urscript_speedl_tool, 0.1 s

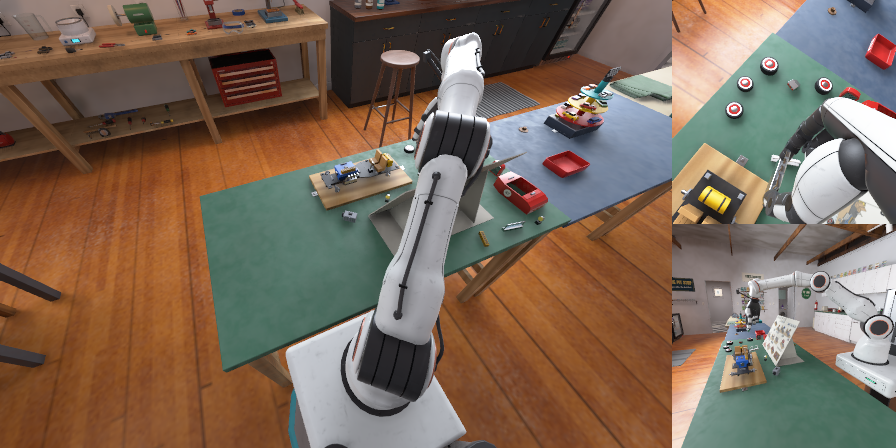R 315 541 820, -43 90 -3, 81 40 42, 28, tips 22 34 176, 22 101 178, 9 64 89, -14 61 79, -31 59 72. Base. Camera 733, 0 79 61, 100 0 0

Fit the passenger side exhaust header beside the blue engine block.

speedl(in_tool([0.122, -0.195, 0.148, -0.16, -0.09, 0.16]), a=5)
rq_move(231)
set_thumb([0.000, 0.000, 0.000])
set_index([0.000, 0.000, 0.000])
set_middle([0.000, 0.000, 0.000])
set_ring([0.000, 0.000, 0.000])
set_little([0.000, 0.000, 0.000])
set_base([0.000, 0.000, 0.00])
